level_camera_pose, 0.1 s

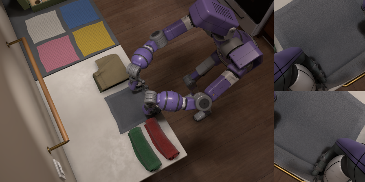R 28 1581 798, 60 76 26, -67 65 -35, 0, tips 13 39 124, 23 51 125, 4 54 125, -12 45 120. L 100 1580 658, 55 76 33, 68 -64 35, 0, tips 17 -39 124, 22 -54 125, 5 -52 125, -12 -48 122. Base. Camera 2415, 0 90 44, 100 0 0
R507895449560576526433565465000t500500500i500500500m500500500r500500500 L525895414555576533568436535000t500500500i500500500m500500500r500500500 B500500500

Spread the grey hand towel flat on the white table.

R505896448562573528435568466000t505528487i497485493m501491496r500499500 L523896413559573534565432534000t501474488i498515493m500508496r500499500
